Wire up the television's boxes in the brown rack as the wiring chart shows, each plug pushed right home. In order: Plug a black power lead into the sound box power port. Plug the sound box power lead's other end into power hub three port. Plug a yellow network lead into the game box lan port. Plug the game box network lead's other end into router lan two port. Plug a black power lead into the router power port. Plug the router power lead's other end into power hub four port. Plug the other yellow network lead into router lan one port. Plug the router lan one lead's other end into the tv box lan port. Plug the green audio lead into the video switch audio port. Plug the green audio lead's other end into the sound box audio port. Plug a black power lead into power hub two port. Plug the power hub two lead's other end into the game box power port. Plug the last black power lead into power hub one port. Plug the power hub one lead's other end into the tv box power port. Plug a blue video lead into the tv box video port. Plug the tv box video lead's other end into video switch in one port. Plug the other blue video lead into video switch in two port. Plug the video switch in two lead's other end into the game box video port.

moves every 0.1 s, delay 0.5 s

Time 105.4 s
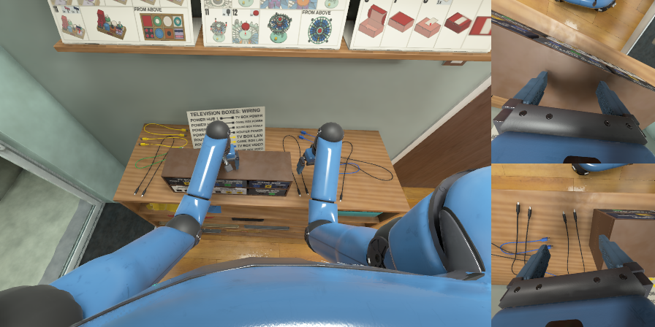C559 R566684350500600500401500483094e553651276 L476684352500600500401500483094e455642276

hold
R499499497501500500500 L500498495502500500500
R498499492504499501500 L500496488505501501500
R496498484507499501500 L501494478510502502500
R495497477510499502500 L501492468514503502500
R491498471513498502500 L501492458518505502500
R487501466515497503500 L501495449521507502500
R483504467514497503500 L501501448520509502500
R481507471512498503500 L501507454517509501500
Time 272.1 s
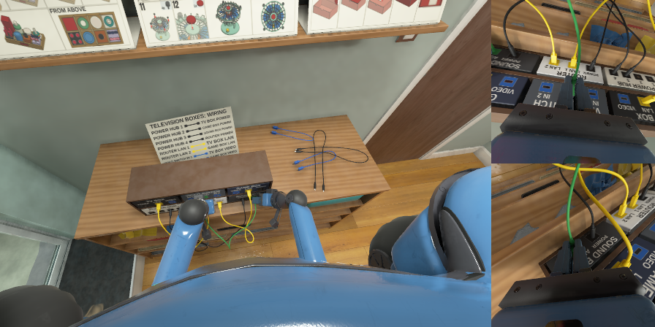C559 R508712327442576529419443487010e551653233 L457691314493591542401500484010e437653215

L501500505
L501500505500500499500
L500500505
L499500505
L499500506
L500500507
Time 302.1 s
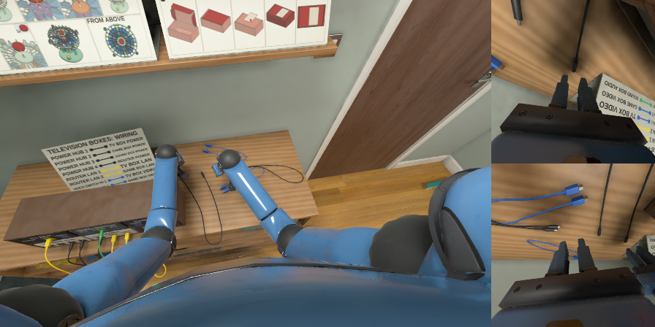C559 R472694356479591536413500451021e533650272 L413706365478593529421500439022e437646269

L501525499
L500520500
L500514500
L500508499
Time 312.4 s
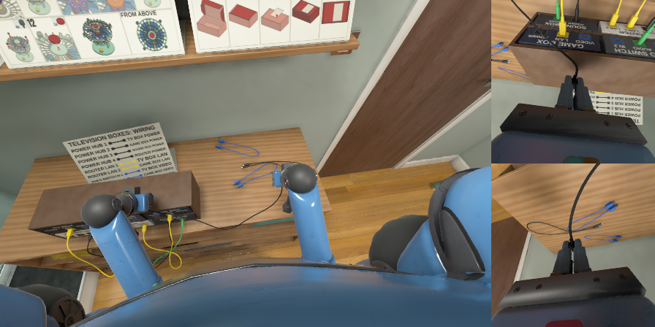C559 R530663330498588547400501494010e550653237 L414663310497588547400500494009e445654221

B487551507
B487550507
B487549507
B488548507
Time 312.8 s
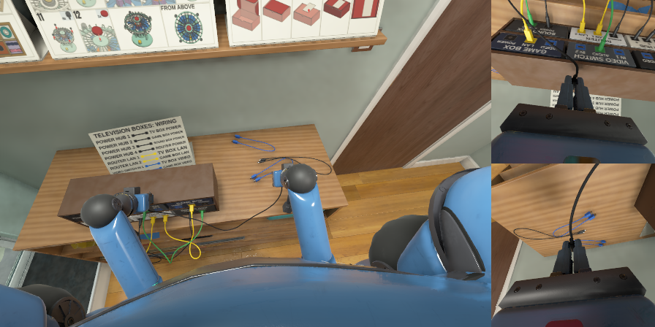C559 R531663330498588547400501494010e550654237 L415663310497588547400500494009e445654221

B489546507
B489542506
B490539506
B491535505
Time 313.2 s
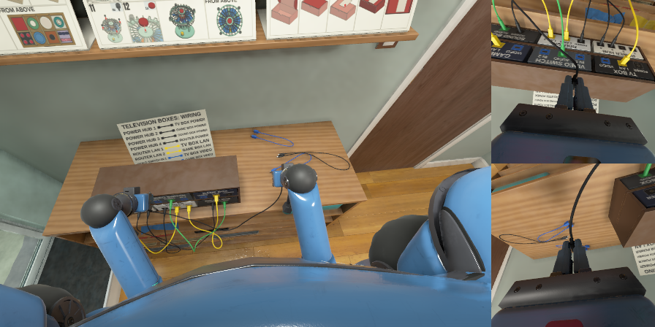C559 R531663330498588547400501494010e551654237 L415663310497588547400500494009e446654221

R502500500500500501500 B492531504
B494525504
B495520503
B496515502
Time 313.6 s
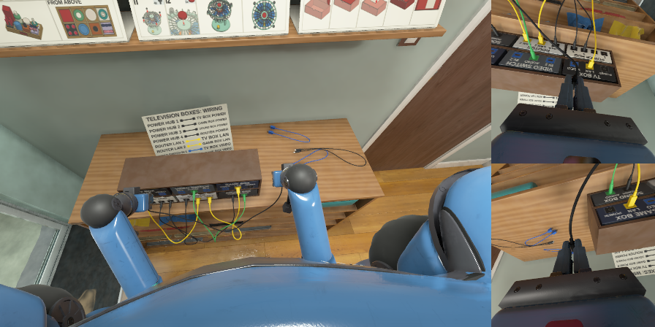C559 R531663330498588547400501494010e552654237 L415664310497588547400500494009e447654221

B498510502
hold
hold
hold
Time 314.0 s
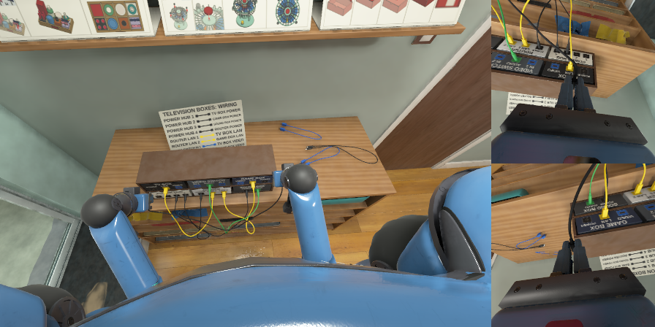C559 R531663330497588547400500494010e553654238 L415663310497588547400500494009e448654222

hold
hold
L498502499500500499500
L496512499498500494500
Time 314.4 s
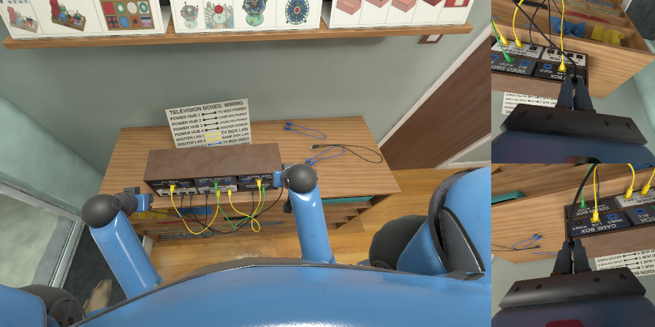C559 R531663330497588547400500494010e554654238 L415664310497588547400500494009e449654222

R500500500 L493523498496501489500
R500502500 L489534496495501482500
R499505500 L487542496495501476500
R496515499499500500500 L489549502497501474500
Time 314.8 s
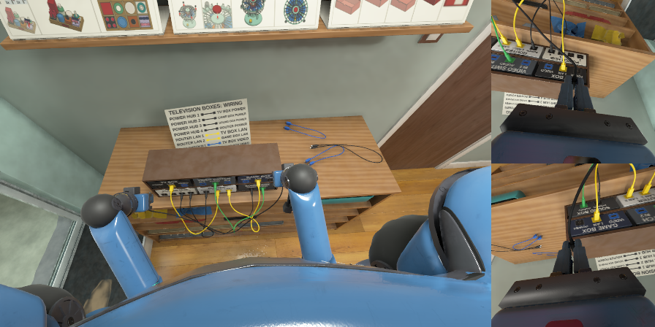C559 R531663330497588547400500494010e553653238 L414663310497588547400500494009e448654222

R494526498498500500500 L493553509500500475500
R493537497497500500500 L503555516500500481500
R493543498497499500500 L512553522499500487500
R494541504498499500500 L516544527499500493500
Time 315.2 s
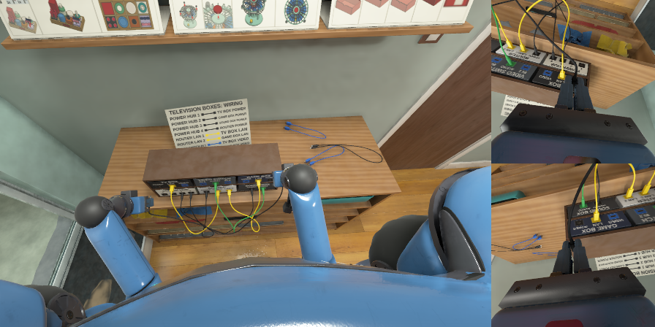C559 R530664330497588547400500494010e553653237 L411675309517589542402521494009e446654228

R495534511 L516533529499500496500
R496525514 L513520527
R497517514 L510511522
R498508509 L505504512
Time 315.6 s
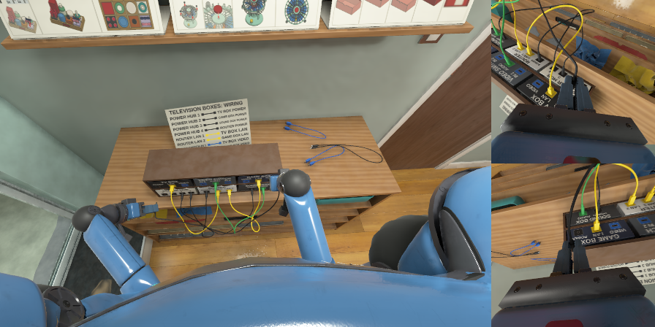C559 R528677329497590544400500494010e556653233 L410699314546579540415553495009e440654235

L502501503
hold
R500499499499500500500
hold
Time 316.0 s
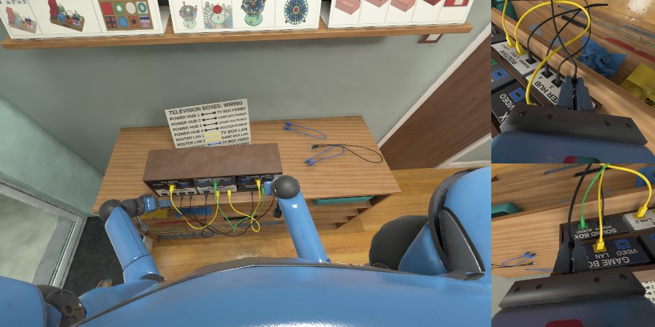C559 R526690334497590542400500493010e554653236 L416712325551576539418558494009e435653241

hold
hold
hold
R501500499 L500499500
